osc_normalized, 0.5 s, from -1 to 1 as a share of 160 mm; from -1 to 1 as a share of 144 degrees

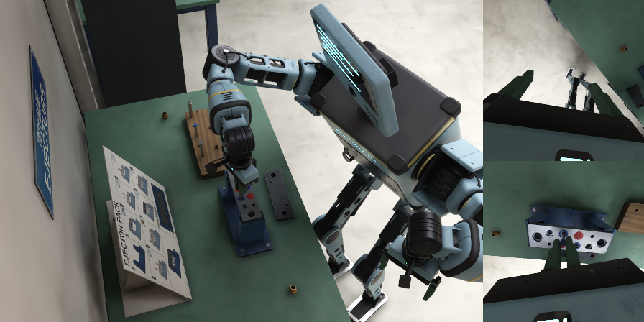R 486 -142 189, 0 0 -100, -7 -100 0, 11. L 388 372 278, -1 0 -100, 17 -99 0, 110. Base. Camera 1078 646 1510, -38 -51 -77, -79 62 -1

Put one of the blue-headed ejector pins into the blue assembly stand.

[0.001, 0.003, -0.214, 0.000, 0.000, 0.000, 0.99, 0.000, 0.000, 0.000, 0.000, 0.000, 0.000, -1.00, 0.000, 0.000, 0.000]
